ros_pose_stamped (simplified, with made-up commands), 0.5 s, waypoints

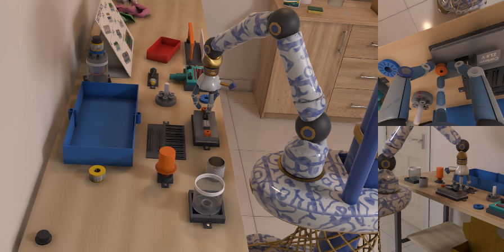R 372 -306 63, 1 0 -100, 73 68 1, 30, tips 0 -23 147, 20 12 146, -21 11 147. Base. Camera 574 1213 994, -8 -83 -56, -100 3 9
pose: {position: {x: 0.3720, y: -0.3062, z: 0.0634}, orientation: {x: 0.400, y: 0.916, z: 0.001, w: 0.007}}
gripper: {position: 0.0304}
thumb: {thumb_x: 0.0000, thumb_y: -0.0231, thumb_z: 0.1469}
index: {index_x: 0.0195, index_y: 0.0115, index_z: 0.1462}
middle: {middle_x: -0.0209, middle_y: 0.0114, middle_z: 0.1469}
base: {forward: 0.0000, left: 0.0000, turn_left: 0.000}

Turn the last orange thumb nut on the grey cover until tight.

pose: {position: {x: 0.3720, y: -0.3061, z: 0.0618}, orientation: {x: -0.141, y: 0.990, z: 0.001, w: 0.004}}
gripper: {position: 0.0303}
thumb: {thumb_x: 0.0000, thumb_y: -0.0232, thumb_z: 0.1469}
index: {index_x: 0.0196, index_y: 0.0115, index_z: 0.1461}
middle: {middle_x: -0.0214, middle_y: 0.0116, middle_z: 0.1468}
base: {forward: 0.0000, left: 0.0001, turn_left: 0.000}
